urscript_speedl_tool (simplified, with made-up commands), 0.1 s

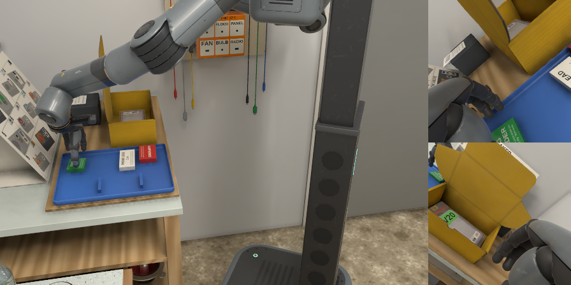R -109 449 1522, 0 100 0, -98 0 -19, 36, tips 16 21 124, 26 73 125, 6 73 124, -15 73 121. L -395 635 1123, 0 100 0, 14 0 -99, 72, tips 17 -3 124, 28 -91 125, 6 -92 125, -17 -92 121. Base. Camera 1490, 0 47 88, 100 1 0

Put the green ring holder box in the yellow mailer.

right: speedl(in_tool([0.000, 0.000, 0.000, 0.00, 0.00, 0.00]), a=5)
right: rq_move(160)
right: set_thumb([0.000, 0.000, 0.000])
right: set_index([0.000, 0.000, 0.000])
right: set_middle([0.000, 0.000, 0.000])
right: set_ring([0.000, 0.000, 0.000])
left: speedl(in_tool([0.001, 0.000, 0.051, 0.00, 0.00, 0.04]), a=5)
left: rq_move(62)
left: set_thumb([0.000, 0.000, 0.000])
left: set_index([0.000, 0.000, 0.000])
left: set_middle([0.000, 0.000, 0.000])
left: set_ring([0.000, 0.000, 0.000])
set_base([0.000, 0.000, 0.00])
